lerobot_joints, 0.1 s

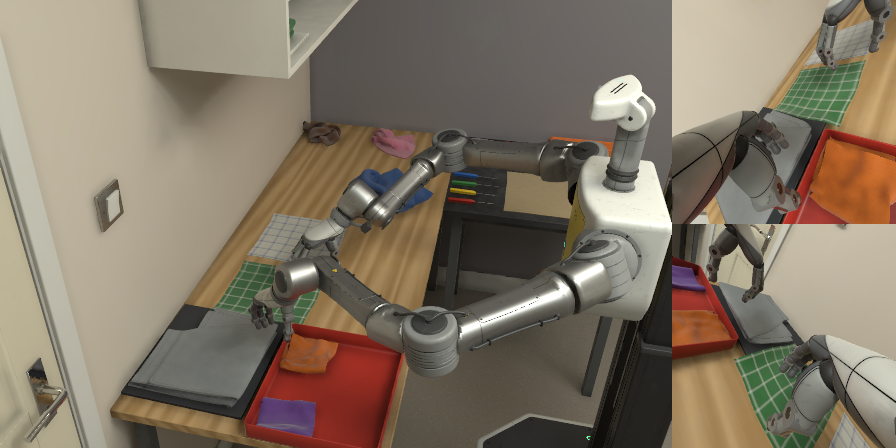R joints 75 38 -80 90 51 -47 50, 759 -11 112, 6 5 -100, 85 53 8, 64, tips 12 11 134, 25 91 135, 6 91 136, -12 92 132. L joints 66 54 -64 83 77 -53 11, 780 253 117, -5 3 -100, -84 55 6, 64, tips 12 -11 134, 25 -91 136, 7 -91 135, -11 -92 132. Torso joints 678. Base. Camera 328 1439 1195, 21 -82 -53, -97 -25 0
{"right_j1.pos": 74.8, "right_j2.pos": 37.7, "right_j3.pos": -79.7, "right_j4.pos": 89.9, "right_j5.pos": 51.1, "right_j6.pos": -46.9, "right_j7.pos": 50.3, "right_grip.pos": 62, "right_thumb_x.pos": 12.0, "right_thumb_y.pos": 10.7, "right_thumb_z.pos": 134.3, "right_index_x.pos": 24.8, "right_index_y.pos": 90.8, "right_index_z.pos": 135.3, "right_middle_x.pos": 6.5, "right_middle_y.pos": 91.2, "right_middle_z.pos": 135.5, "right_ring_x.pos": -11.6, "right_ring_y.pos": 91.8, "right_ring_z.pos": 131.7, "left_j1.pos": 66.3, "left_j2.pos": 53.7, "left_j3.pos": -64.3, "left_j4.pos": 83.4, "left_j5.pos": 76.6, "left_j6.pos": -53.3, "left_j7.pos": 10.7, "left_grip.pos": 61, "left_thumb_x.pos": 12.1, "left_thumb_y.pos": -10.9, "left_thumb_z.pos": 134.3, "left_index_x.pos": 24.9, "left_index_y.pos": -90.6, "left_index_z.pos": 135.8, "left_middle_x.pos": 6.5, "left_middle_y.pos": -90.6, "left_middle_z.pos": 135.3, "left_ring_x.pos": -11.4, "left_ring_y.pos": -92.2, "left_ring_z.pos": 131.6, "t1.pos": 678.3, "forward.pos": 0.0, "left.pos": 0.0, "turn_left.pos": 0.0}

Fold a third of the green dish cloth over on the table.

{"right_j1.pos": 75.0, "right_j2.pos": 38.5, "right_j3.pos": -80.0, "right_j4.pos": 88.6, "right_j5.pos": 49.9, "right_j6.pos": -50.0, "right_j7.pos": 55.4, "right_grip.pos": 62, "right_thumb_x.pos": 11.6, "right_thumb_y.pos": 10.6, "right_thumb_z.pos": 134.3, "right_index_x.pos": 24.7, "right_index_y.pos": 91.3, "right_index_z.pos": 135.3, "right_middle_x.pos": 6.5, "right_middle_y.pos": 91.4, "right_middle_z.pos": 135.5, "right_ring_x.pos": -11.5, "right_ring_y.pos": 91.9, "right_ring_z.pos": 131.7, "left_j1.pos": 67.5, "left_j2.pos": 50.8, "left_j3.pos": -67.1, "left_j4.pos": 84.4, "left_j5.pos": 67.8, "left_j6.pos": -52.8, "left_j7.pos": 25.0, "left_grip.pos": 62, "left_thumb_x.pos": 11.6, "left_thumb_y.pos": -10.3, "left_thumb_z.pos": 134.2, "left_index_x.pos": 24.9, "left_index_y.pos": -90.9, "left_index_z.pos": 135.7, "left_middle_x.pos": 6.5, "left_middle_y.pos": -90.8, "left_middle_z.pos": 135.3, "left_ring_x.pos": -11.5, "left_ring_y.pos": -92.0, "left_ring_z.pos": 131.6, "t1.pos": 678.6, "forward.pos": 0.2, "left.pos": 0.1, "turn_left.pos": 0.0}
